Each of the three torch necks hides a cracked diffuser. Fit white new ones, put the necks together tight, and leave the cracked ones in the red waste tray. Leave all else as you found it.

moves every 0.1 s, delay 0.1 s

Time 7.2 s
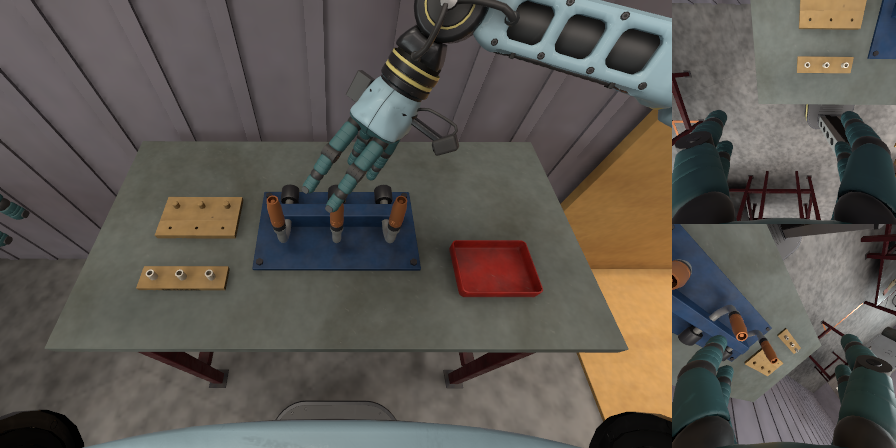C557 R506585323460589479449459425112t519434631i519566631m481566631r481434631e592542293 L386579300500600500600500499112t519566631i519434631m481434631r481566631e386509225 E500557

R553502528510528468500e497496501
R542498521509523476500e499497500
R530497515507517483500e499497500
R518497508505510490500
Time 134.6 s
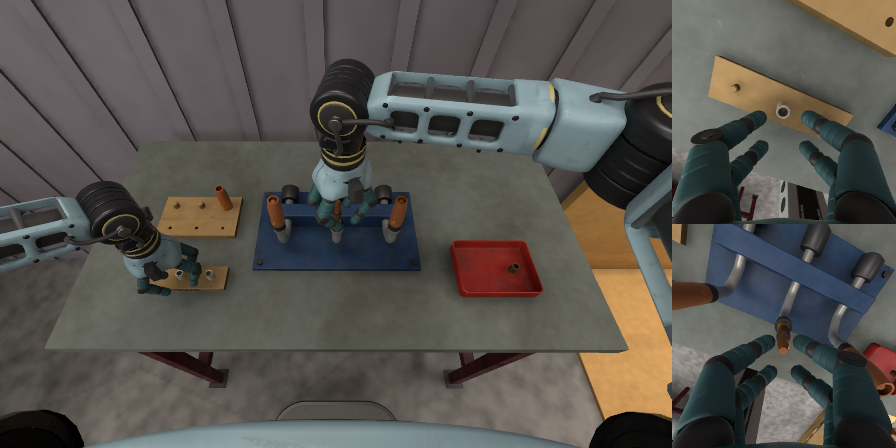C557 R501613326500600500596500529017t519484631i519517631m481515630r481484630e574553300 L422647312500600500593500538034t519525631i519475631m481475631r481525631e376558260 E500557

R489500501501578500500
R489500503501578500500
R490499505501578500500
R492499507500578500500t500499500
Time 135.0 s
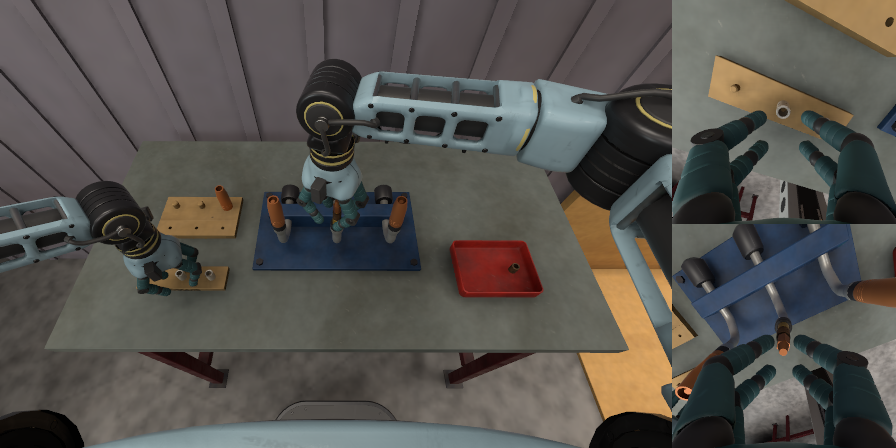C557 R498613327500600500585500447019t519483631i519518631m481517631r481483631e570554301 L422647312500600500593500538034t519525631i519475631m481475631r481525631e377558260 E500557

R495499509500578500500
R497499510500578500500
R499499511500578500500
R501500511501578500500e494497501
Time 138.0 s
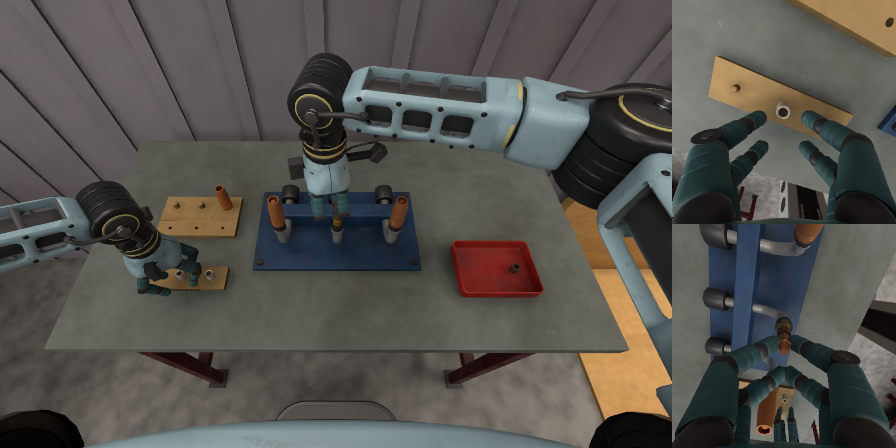C557 R496613329500600500532500405005t518490629i519511630m481505628r481496628e567554301 L422646312500600500593500538034t519525631i519475631m481475631r481525631e377558260 E500557

R511498491500423500500
R512498493500422500500
R514498495500422501500
R514498498500422501500
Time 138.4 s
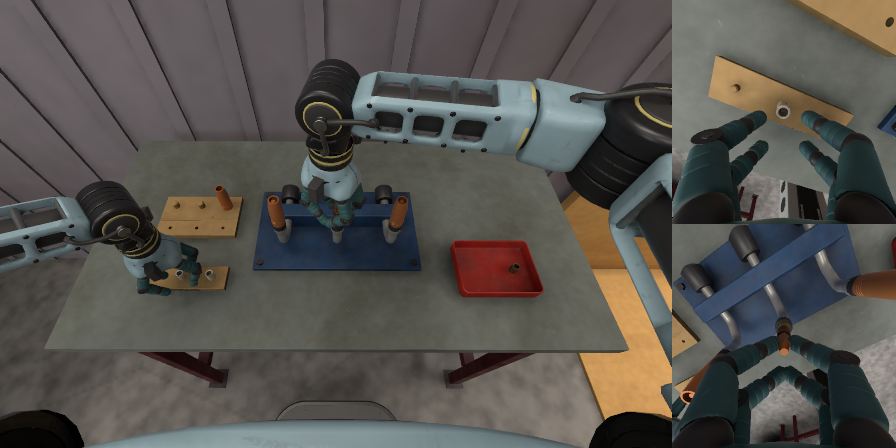C557 R498613326500600500592500461005t518490629i519511630m481505628r481496628e571553301 L422646312500600500593500538034t519525631i519475631m481475631r481525631e377558260 E500557

R514498501500422500500
R513498503500422500500
R512498506500422500500
R510498508500422500500
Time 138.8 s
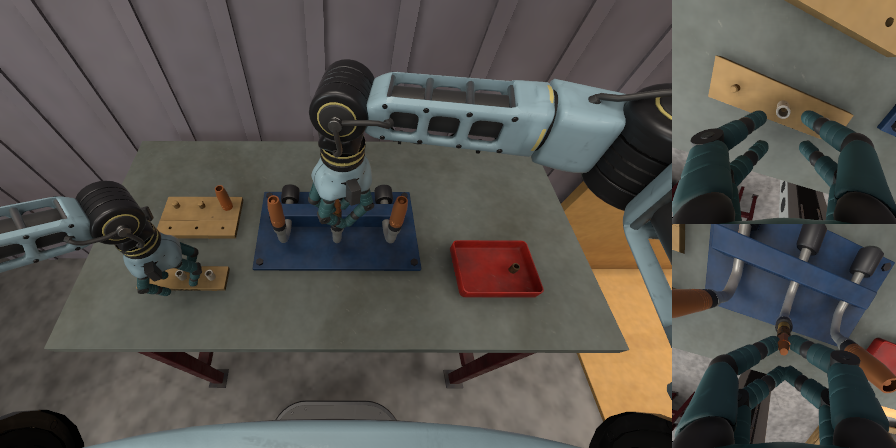C557 R502613327500600500590500544005t518490629i519511630m481505628r481496628e574553300 L422646312500600500593500538034t519525631i519475631m481475631r481525631e377558260 E500557

R508498509500422500500
R506499511500422500500
R504499511500422501500
R501499511500422501500
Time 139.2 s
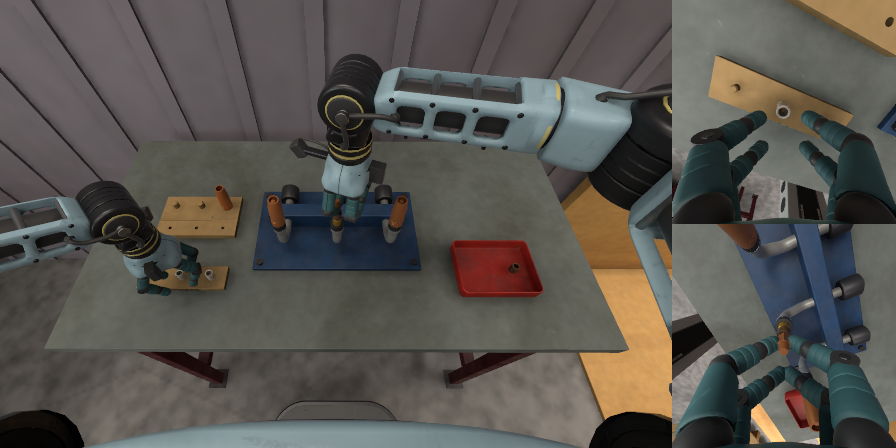C557 R504613330501600500527500596005t518490629i519511630m481505628r481496628e575553300 L422646312500600500593500538034t519525631i519475631m481475631r481525631e377558260 E500557

R498498511500423501500
R496498510500427500500
R495498508500435500500
R497498505500454500500
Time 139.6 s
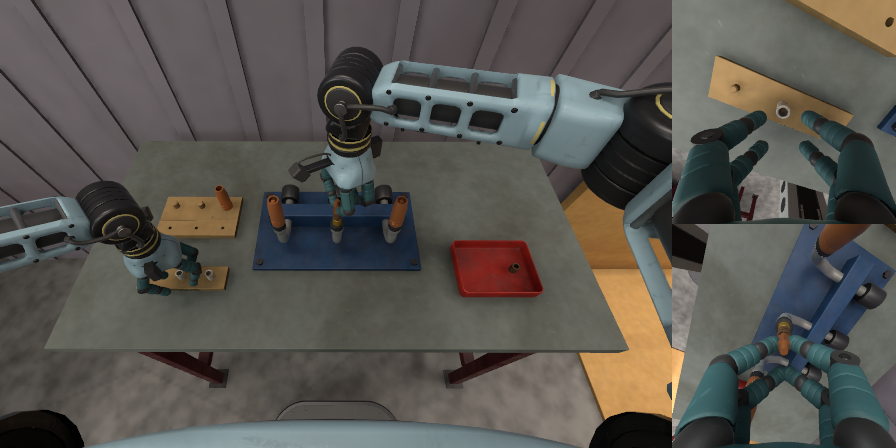C557 R504613333500600500446500584005t518490629i519511630m481505628r481496628e573553300 L422646312500600500593500538034t519525631i519475631m481475631r481525631e377558260 E500557

hold
hold
hold
hold
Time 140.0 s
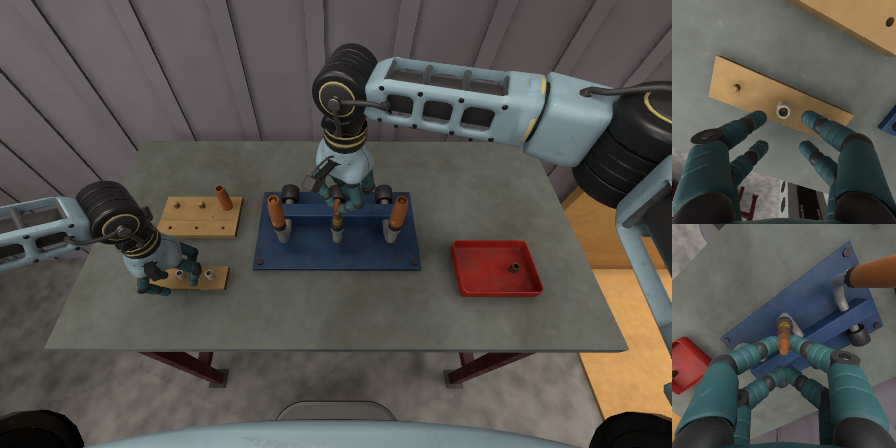C557 R503613335501600500418501557005t518490629i519511630m481505628r481496628e572553301 L422646312500600500593500538034t519525631i519475631m481475631r481525631e377558260 E500557

hold
Rt501520489i499467478m500472480r500528480
R502499499500504500500t500507497i500487495m500489495r500510495
R504499497500516500500t500499500i500501500m500501500r500499500e501497500
R505499495500531500500t499497500i500503500m500503500r500497500e505495499
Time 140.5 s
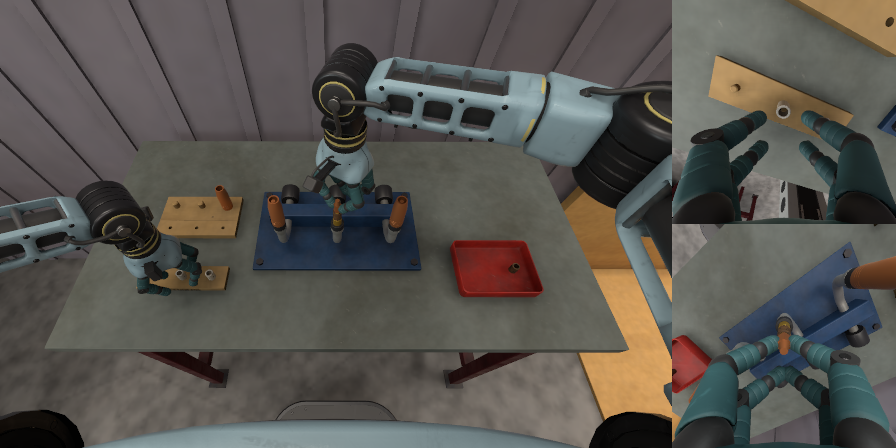C557 R503613335500600500418501557006t519489629i519511630m481506628r481496628e572553301 L422646312500600500593500538034t519525631i519475631m481475631r481525631e377558260 E500557

R507499493500549500500t500497500i500504500m500504500r500497500e508497498
R507499490500563500500
R506499488500572500500
R503499486500576500500m500504501r500495501
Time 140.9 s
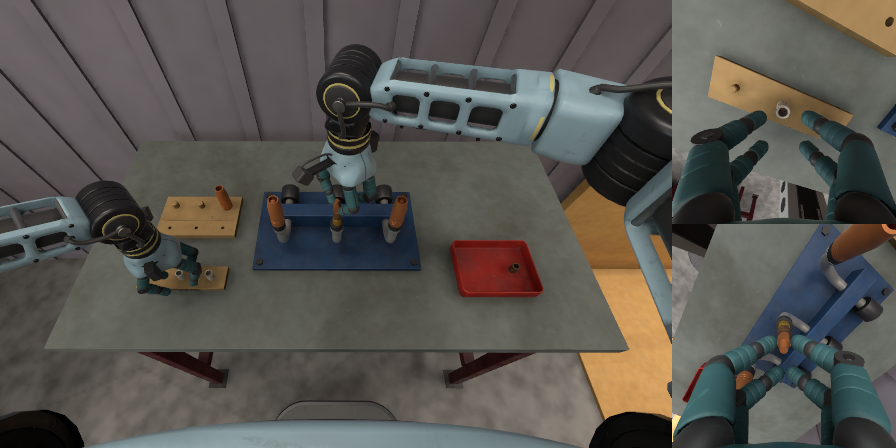C557 R504613333500600500449500586013t518486630i519515631m481510629r481492629e573552300 L422646312500600500593500538034t519525631i519475631m481475631r481525631e376558260 E500557

R501500486500577500500
R499500487500578500500t500498501i500501500m500505501r500493501
R496500488500578500500i500502500m500504501r500494501
R494499489500578500500t500498501m500504501r500495501
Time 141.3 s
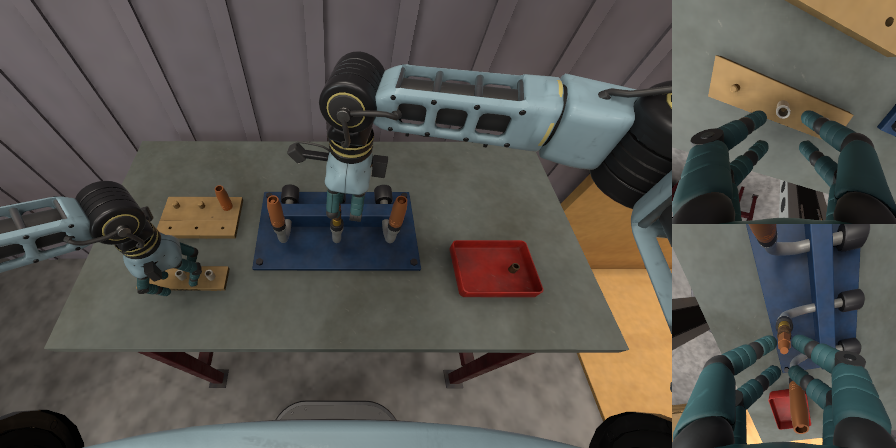C557 R504613329500600500529500596015t518485630i519516631m481513630r481488630e575552300 L422646312500600500593500538034t519525631i519475631m481475631r481525631e376558260 E500557

R492499491500577500500m500503501
R491499492500577500500t500499500r500498501
R490500495500577500500
R489500497500578500500t500499500
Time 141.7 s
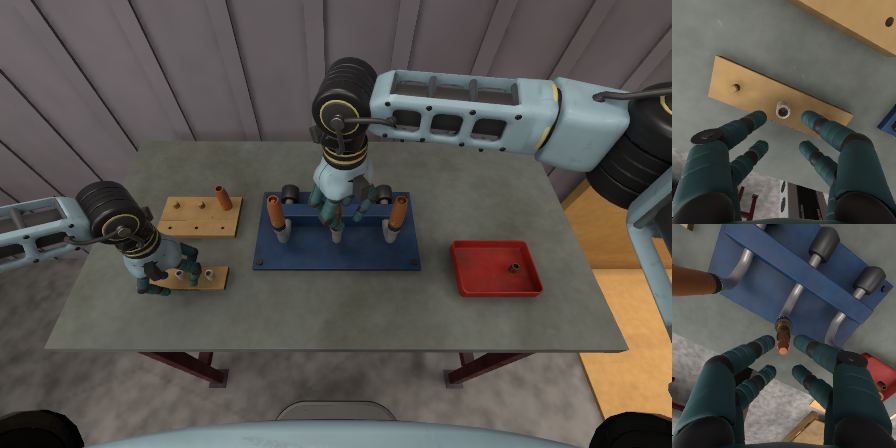C557 R502613327500600500591500542018t518483631i519517631m481517631r481483630e574553300 L422646312500600500593500538034t519525631i519475631m481475631r481525631e376558260 E500557

R489500500500578500500
R489499502500578500500
R490499505500578500500
R492499507500577500500
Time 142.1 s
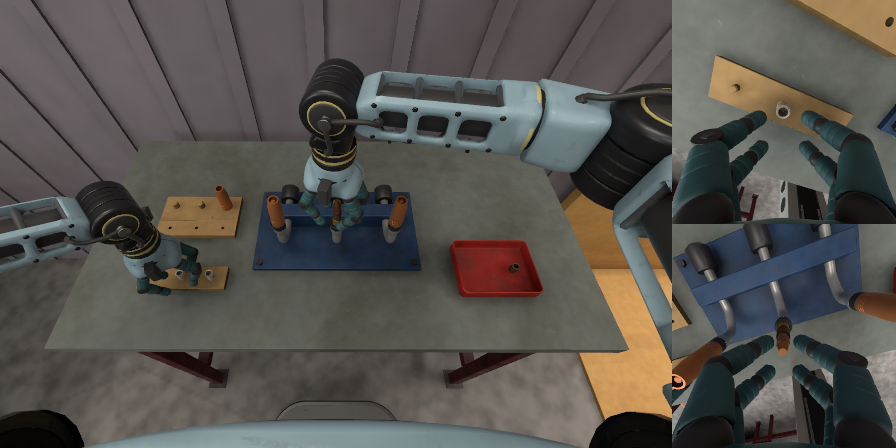C557 R498613327500600500591500459019t518483631i519517631m481517631r481482631e571554301 L422646312500600500593500538034t519525631i519475631m481475631r481525631e377558260 E500557

R494499509500577500500
R496500510500577500500e491499501
R499500511500578499500
R501500511500578499500
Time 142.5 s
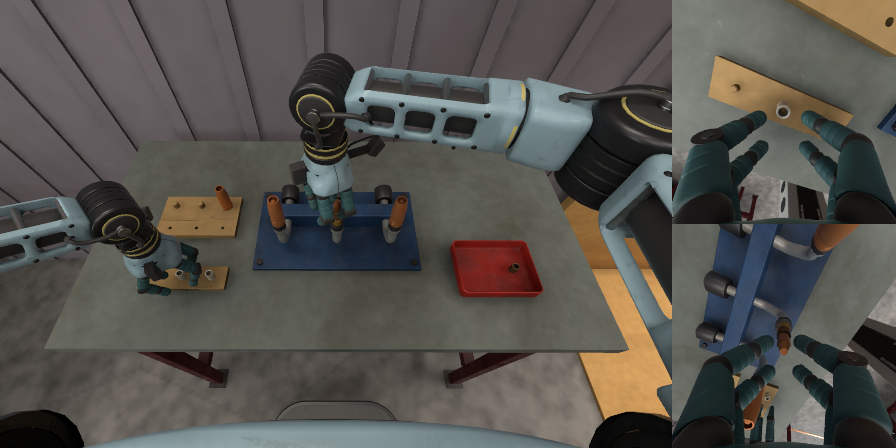C557 R496613329500600500531500405019t518482631i519517631m481517631r481482631e567554301 L422647312500600500593500538034t519525631i519475631m481475631r481525631e377558260 E500557

R504499510501578500500
R506499510501577500500
R508499508501573500500
R509499506500565500500
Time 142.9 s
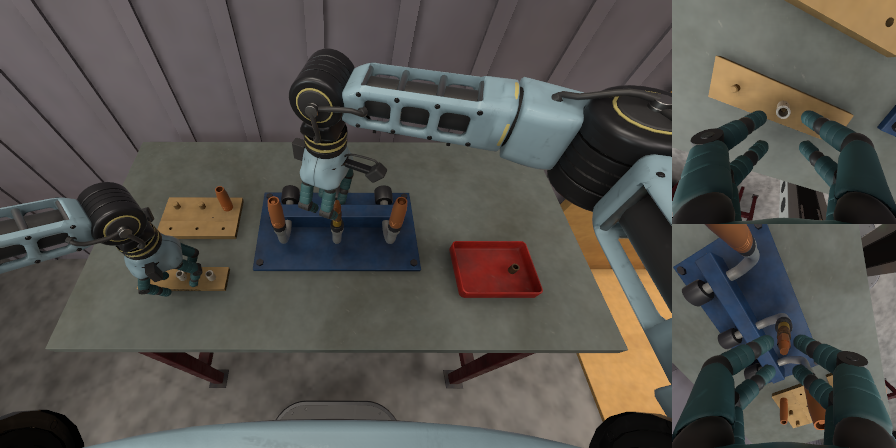C557 R496614333500600500449500414019t518482631i519517631m481517631r481482631e566554302 L422647312500600500593500538034t519525631i519475631m481475631r481525631e377559260 E500557

R507499503500545500500
R504500501500525500500
R502500500
hold
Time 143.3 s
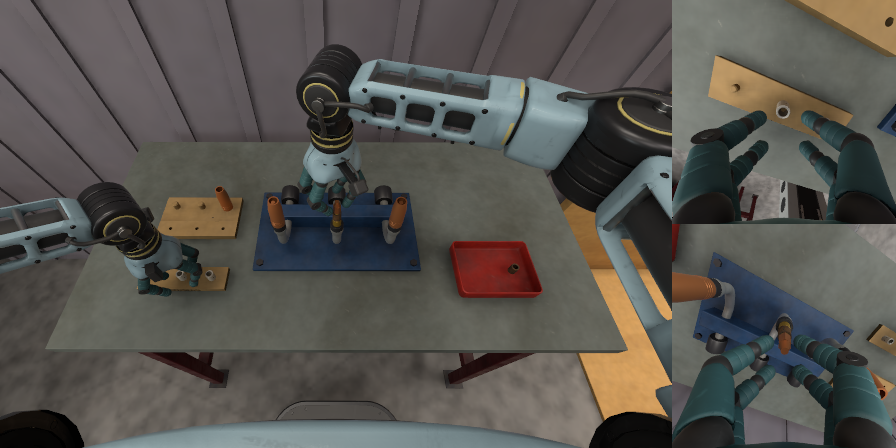C557 R498614335500600500410500456019t518482631i519517631m481517631r481482631e567555301 L422647312500600500593500538034t519525631i519475631m481475631r481525631e377559260 E500557

R501499499500501500500
hold
hold
Rt500504500i500496500m500496500r500505500 L501504500
R501499498500499500500 L500509500
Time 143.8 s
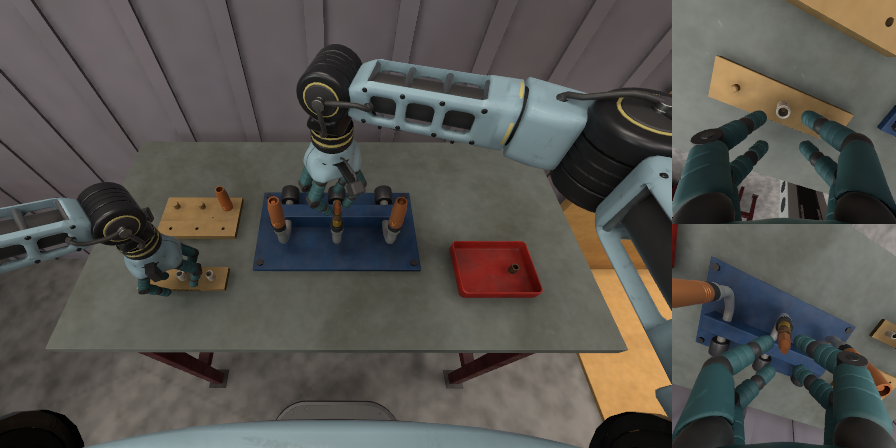C557 R498614335500600500409500458019t518482631i519517631m481517631r481482631e567555301 L422647312500600500593500538034t519525631i519475631m481475631r481525631e377559260 E500557

R501500498500497500500t500504500m500496500r500505500 L500513500
R500500498500493500500t500504500i500496500m500496500r500505500 L500514499
R499500497500482500500t500504500i500496500m500496500 L501510499
R497499496500469500500i500499500
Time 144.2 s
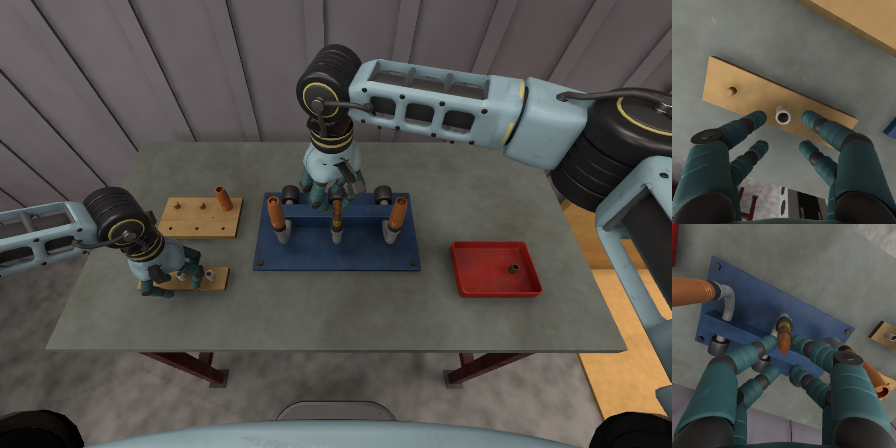C557 R498614335500600500410500456011t518487631i519514631m481513631r481488631e567555301 L422651312500600500593500538034t519525631i519475631m481475631r481525631e377560261 E500557

R495499493500451501500t500510495i500483492m500484492r500516492
R494499491500438501500t500521488i500468480m500470481r500531480
R495499489500429501500t500525484i500462472m500466474r500534473
R497499487500425500500t500523486i500464475m500471478r500530477
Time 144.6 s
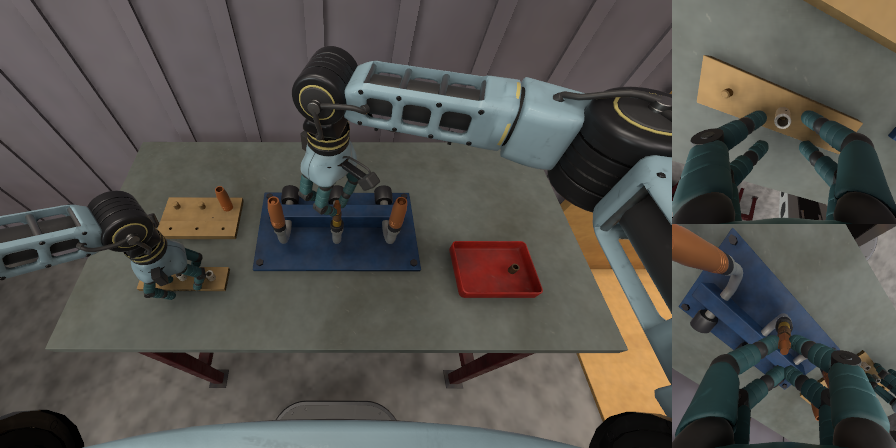C557 R497614334500600500438500422006t518489630i519512630m481506628r481495629e566555301 L422652312500600500593500537034t519525631i519475631m481475631r481525631e378560262 E500557

R500499486500424500500t500525485i500462473m500468476r500532475
R502498486500423500500t500526483i500460469m500467473r500534472
R505498487500423500500t500527483m500466472r500535471
R507498487500423500500
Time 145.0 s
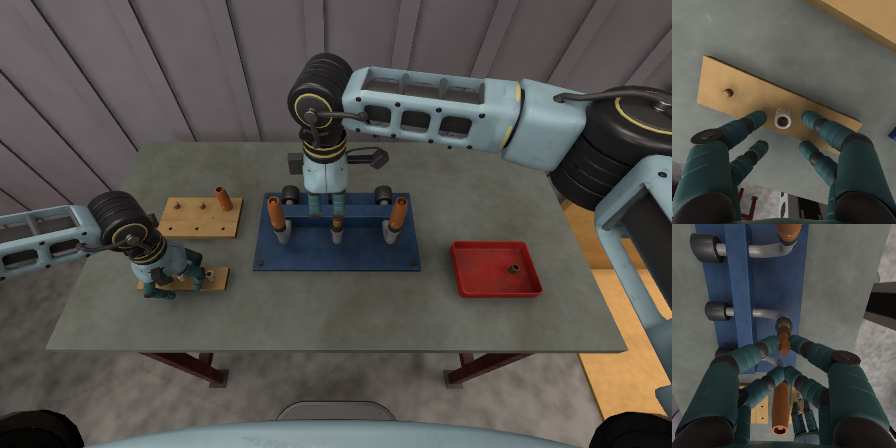C557 R496614330500600500515500401005t518490630i519511630m481505628r481496628e567554301 L422652312500600500593500538034t519525631i519475631m481475631r481525631e378560262 E500557

R509498489500423500500
R511498491500423500500
R513498493500423500500
R514498495500423501500
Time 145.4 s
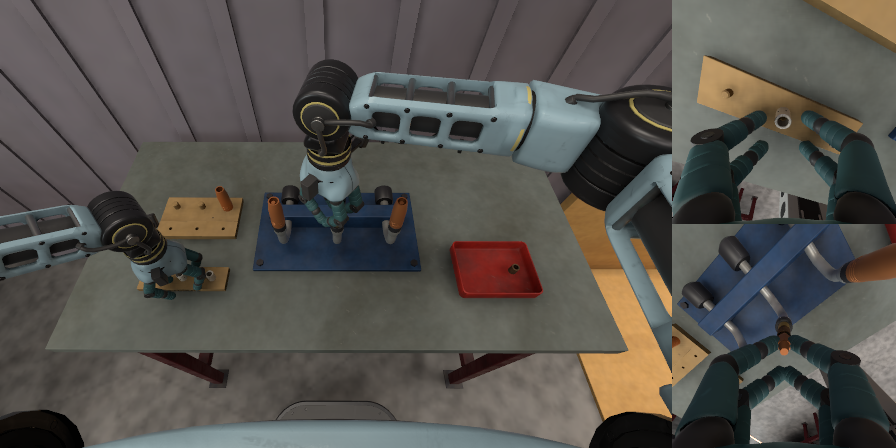C557 R498614327500600500584500445005t518490630i519511630m481505628r481496628e570554301 L422652312500600500593500538034t519525631i519475631m481475631r481525631e378560262 E500557

R514499498500423500500
R514499500500423500500
R513499503500423500500
R512498505500423500500
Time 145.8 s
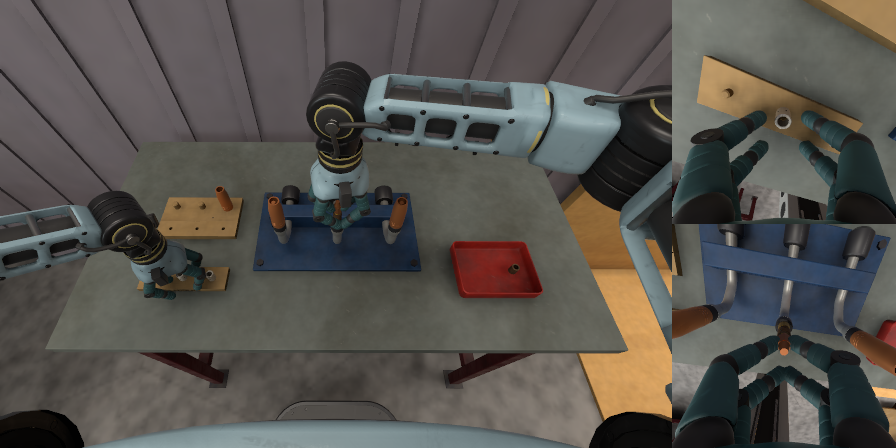C557 R501614326500600500597500526005t518490630i519511630m481505628r481496628e574554300 L422652312500600500593500538034t519525631i519475631m481475631r481525631e378560262 E500557

R510498508500423500500
R509498509500423500500
R506499510500423501500
R504499511500423501500
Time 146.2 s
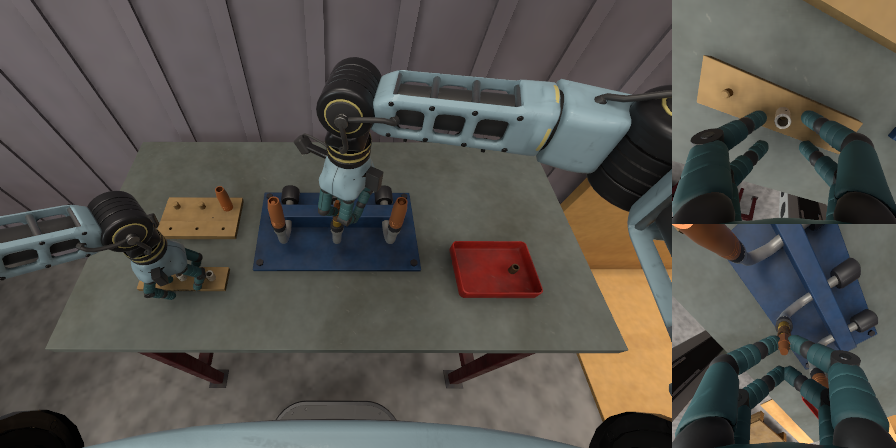C557 R504614328500600500545500589005t518490630i519511630m481505628r481496628e575553300 L422652312500600500593500538034t519525631i519475631m481475631r481525631e378560262 E500557

R501499511500423501500m500467473r500534472
R499498511500424500500
R497498509500428500500
R496498508500436500500
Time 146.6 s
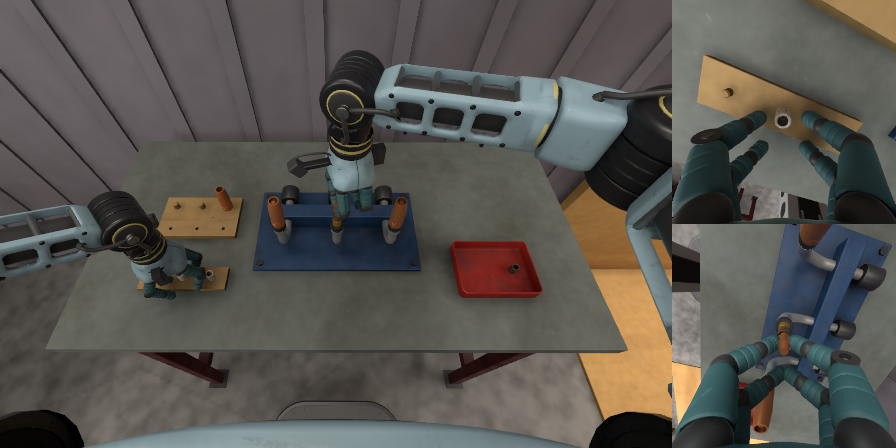C557 R504614332500600500464500593005t518490630i519511630m481505628r481496628e574553300 L422652312500600500593500538034t519525631i519475631m481475631r481525631e378560262 E500557

R497498505500455500500
R499498502501474500500 L501499499
hold
hold
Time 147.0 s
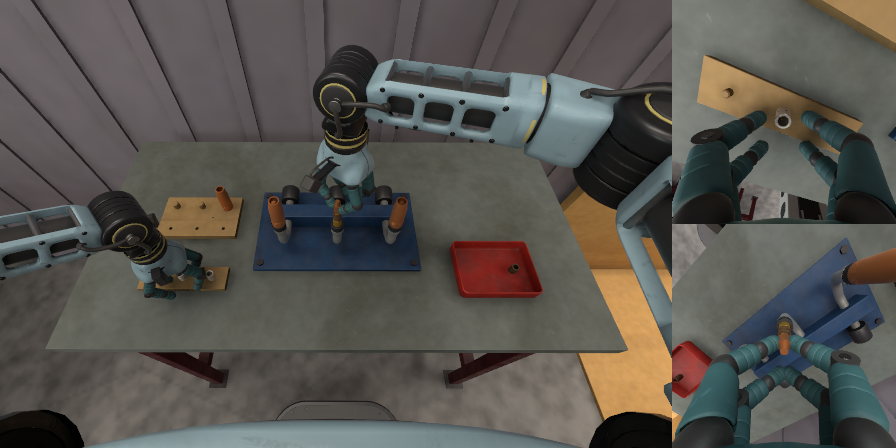C557 R503614334500600500419501559005t518490630i519511630m481505628r481496628e572553301 L422652312500600500593500538034t519525631i519475631m481475631r481525631e378560262 E500557

hold
hold
R502499499500502501500t500521489i500468479m500473481r500527481 Lt500494500i500506500m500507500r500493500
R502499499499505501500t500507497i500488495m500490495r500510495 Lt500488500i500512500m500512500r500488500
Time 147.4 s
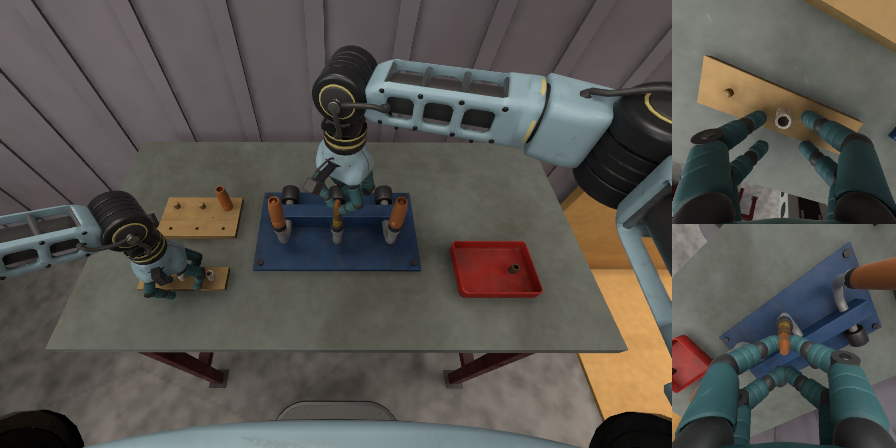C557 R503614335500600500417500556005t518490630i519511630m481505628r481496628e572553301 L422652312500600500593500538034t519525631i519475631m481475631r481525631e378560262 E500557

R504499498499517500500t500499500i500501500m500501500r500499500 Lt500496499i500504500m500504499r500497499
R505499496500531500500t500497500i500503500m500503500r500497500 Lt500490497i500514496m500515495r500485495
R506499493500549500500t500496500i500504500m500504500r500496500 Lt500497500i500504500m500504500r500496500
R506499490500563500500 Lt500489497i500516494m500517494r500483494
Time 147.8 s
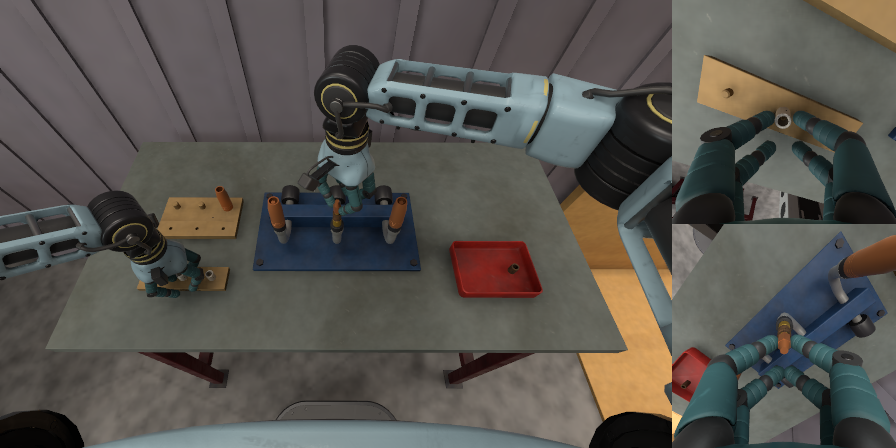C557 R504613334500600500430500572011t518487630i519514631m481508629r481493629e572553301 L422652312500600500593500538013t519515630i519485630m481486630r481514630e378560262 E500557

R505499488500572500500e506497499 Lt500480490i500529484m500528484r500472484
R504500487500576500500m500504501r500495501 Lt500474484i500538473m500535474r500465474
R501500486500578500500t500498500i500501500m500506501r500493501 Lt500479488i500531480m500524483r500476483
R499500487500578500500t500498501m500506502r500493502 Lt500482491i500529483m500521487r500479487
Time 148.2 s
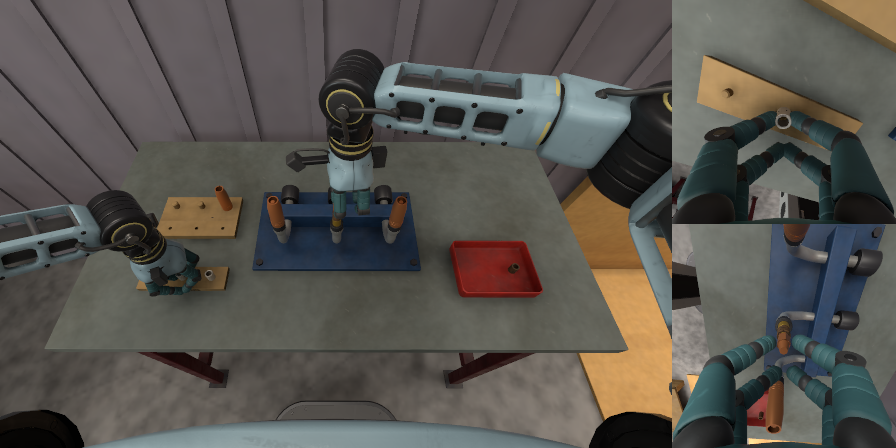C557 R505613331500600500499500600015t518485630i519516631m481511629r481489629e575552300 L422652312500600500593500538008t519511629i519487630m481495627r481505627e377560262 E500557

R496499488500578500500i500501501m500505502 Lt499483493i500528485m500520489r500481489
R494499489500578500500t500499501r500497501 Lt499484493i500527485m500519489
R492499490500579500500m500502501 Lt500485493i500525487m500518490r500482490
R490500492500579500500i500501500 Lt500486494i500523489m500515492r500484492
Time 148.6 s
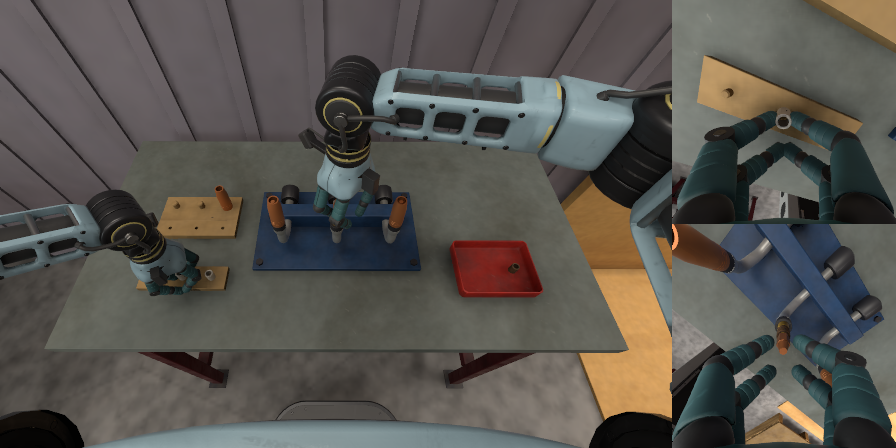C557 R503613327500600500575500566018t518483631i519517631m481516631r481483631e575552300 L422652312500600500593500538008t518512630i519487630m481495628r481505627e377560262 E500557

R489500495500579500500m500501500r500499500 Lt500487495i500521490m500513493r500487493
R489500498500578500500 Lt500489496i500519491m500511494r500488494
R489499500500578500500 Lt500490496i500517492m500510495r500490495
R490499503500578500500 Lt500491496i500515493m500508496r500492496
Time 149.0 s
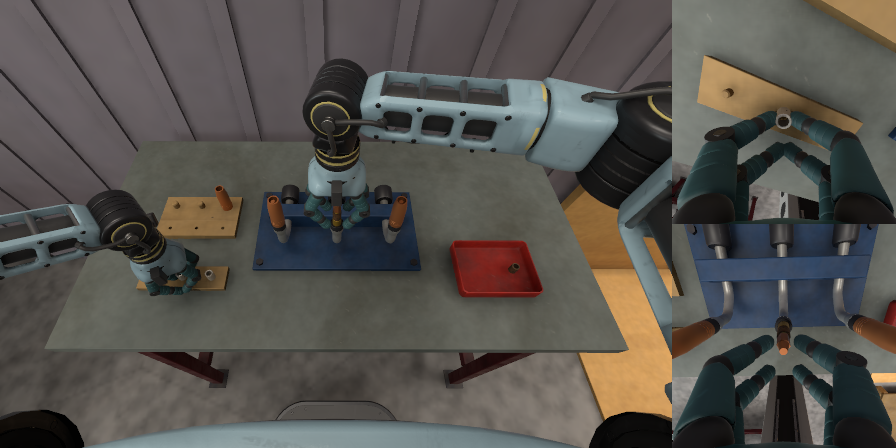C557 R499613326500600500599500487019t518483631i519518631m481517631r481482631e572553301 L422652312500600500593500538009t518512630i519487630m481495628r481506628e377560262 E500557

R491499505500578500500 Lt500492497i500513495m500506497r500494497
R492500507500578500500 Lt500493498i500512496m500505498r500495498
R494500509501579500500 Lt500494498i500511496m500504498r500496498
R496500510501578500500 Li500511496
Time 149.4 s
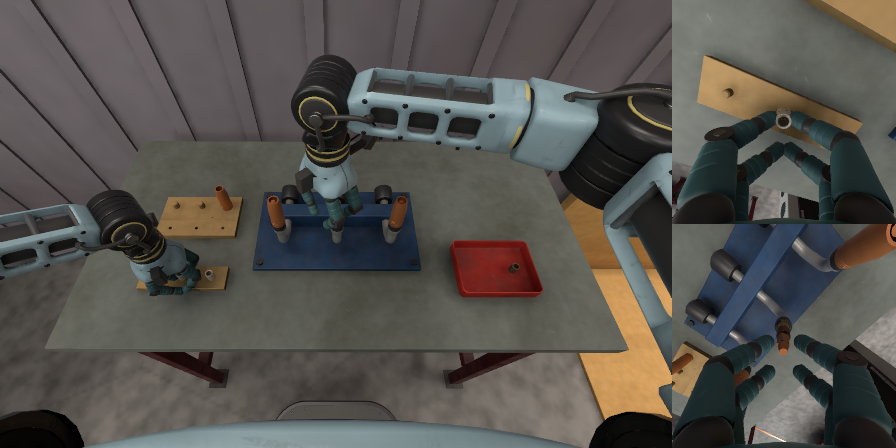C557 R496613328500600499556500417019t518483631i519518631m481517631r481482631e569554301 L422652312500600500593500538010t519513630i519486630m481494628r481506628e377560262 E500557

R499499511501579500500 Lt500495498i500509496m500502499r500498499
R502499511500578500500 Lt500496499i500508497m500501500r500499500
R505499511500578500500 L501499499i500507498r500499500
R507500510500577500500e500498500 Lt500496499m500501500r500499500
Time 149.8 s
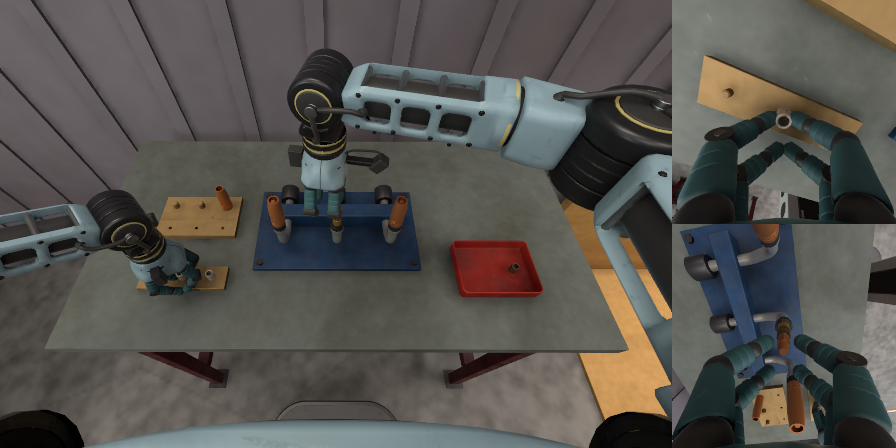C557 R496613332500600500474500403019t518483631i519518631m481517631r481482631e566554302 L422652312500600500593500538010t519513631i519486630m481493629r481507629e377560262 E500557

R508500508500574500500 Lt500496499i499506498m500500499r500501500
R509499506500566500500 Lt500498499i499504498m500499500
R507499503500547500500 Li499503499m500497501r500503501
Lt500499499r500503501
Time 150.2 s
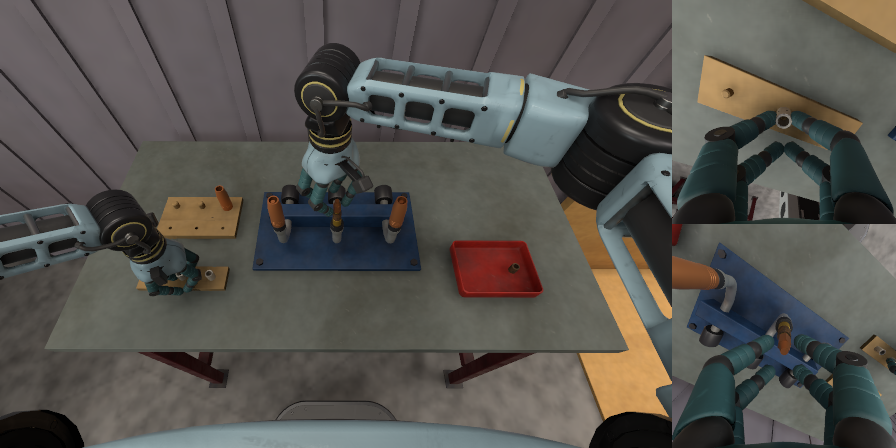C557 R498613335500600500413500450019t518483631i519518631m481517631r481482631e567554302 L422652312500600500593500538011t519513631i519486631m481492629r481508629e377560262 E500557

Lt500497499i499506498m500501500r500499500
Lt500494498i499510496m500506498r500494498
Lt500491497i499514494m500509496r500490496
Li499513494r500492496
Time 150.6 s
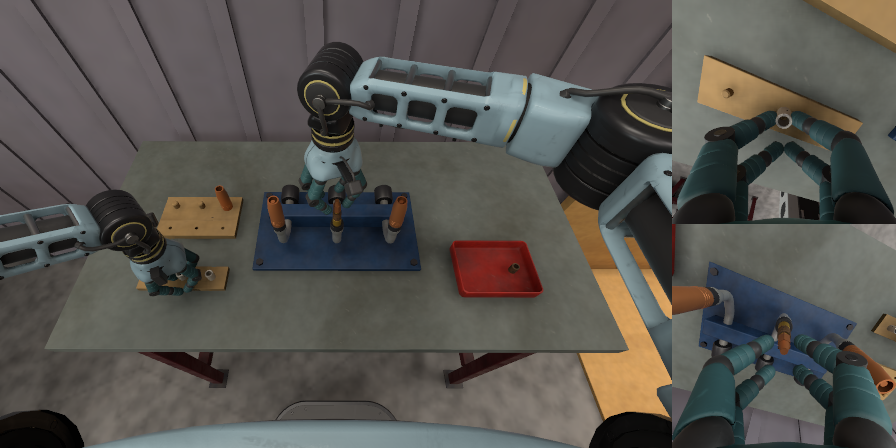C557 R498613335500600500407500464019t518483631i519518631m481517631r481482631e567554301 L422652312500600500593500538010t519513630i519486630m481493629r481507629e377560262 E500557

Rt500505500i500495500m500495500r500504500 L501498499t500493498i499511496m500504498r500496498
L501493499t500495498i499508497m500502499r500498499
R501499499500499500500t500505500i500495500r500504500 L501486499t500496499i499507498m500501500r500499500
R501499499500497500500t500505500i500495500m500495500r500504500 L501476500i499506498m500499500r500501500
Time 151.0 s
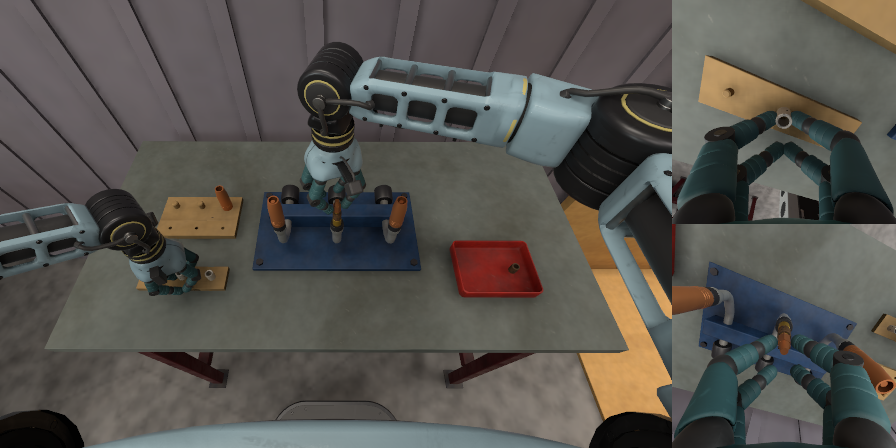C557 R498613335500600500407500463012t518487631i519514631m481514631r481485631e568554301 L422651312500600500593500538010t519513631i519486630m481494629r481507628e377560261 E500557

R500499499500494500500r500504500 L502465500t500497499i499505498
R498499498500483500500t500506497i500490496m500492497r500508497 L506451503i499504499m500498501r500502501
R497499496500469500500t500517491i500473485m500477487r500524487 L509440505t500498499i499503499m500498501r500502501
R495500494500452500500t500524485i500464475m500469478r500532478 L512431507i499504499
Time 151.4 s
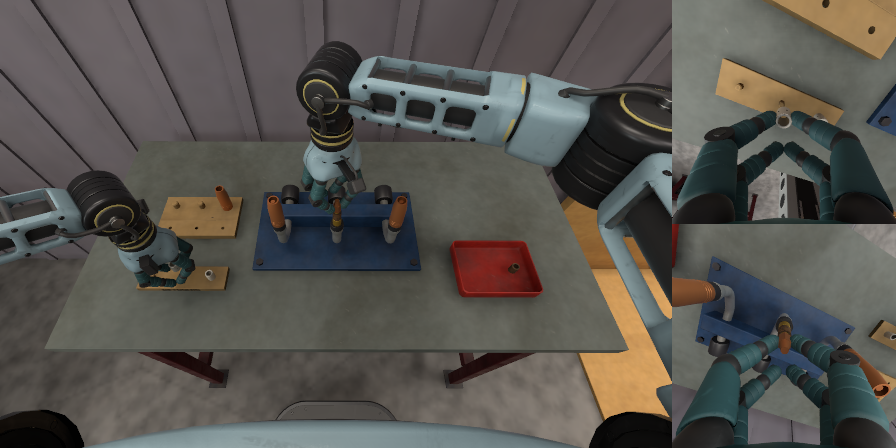C557 R498613335500600500411500454008t518489631i519513632m481508630r481491630e567554302 L423639313500600500593500538011t519513631i519486631m481492629r481508629e376557259 E500557

R494499491500438501500t500521488i500468479m500476483r500524484 L515428508i499504499
R495499489500430501500i500468480m500476485 L519428511i499505498
R496498487500426501500t500522488i500466478m500474483r500526483e500500500 L525431515t500497499i499506498m500501499r500499499e509484524
R499499487500425500500t500523487i500465476m500473481r500527481e500499500 L534440522t500496499i499507497m500502499r500498499
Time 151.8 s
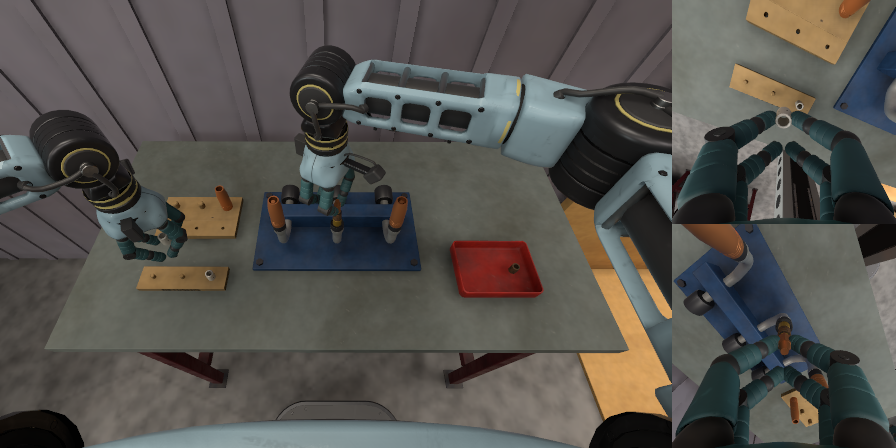C557 R496613333500600500457500410005t518490630i519511631m481505628r481495628e566554301 L427618316500600501593500538011t519513631i519486631m481491630r481509630e376553259 E500557

R501499486501424500500 L542451526i499507498m500503499r500497499
R504499486500424500500i500465477r500526482 L542464526t500495498i499508497m500503499r500497499
R506499487500424500500m500474482 L536475522i499508497m500503499
R509498489500424500500 L524485513t500496499i499506498m500501500r500499500
